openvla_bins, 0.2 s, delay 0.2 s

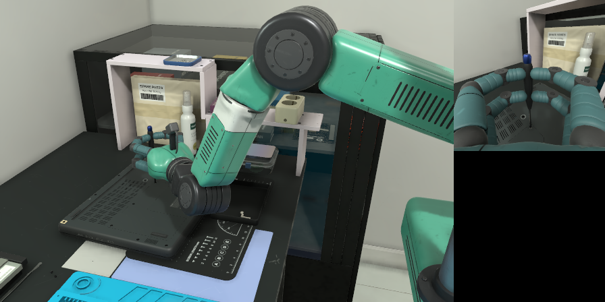R -170 -19 889, -52 -38 77, 85 -22 47, 5, tips 18 -11 130, 18 9 130, -18 10 129, -18 -12 130. Camera 1280, 0 -90 -44

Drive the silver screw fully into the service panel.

129 128 128 129 152 141 0 128 128 128 128 128 128 128 128 128 128 128 128
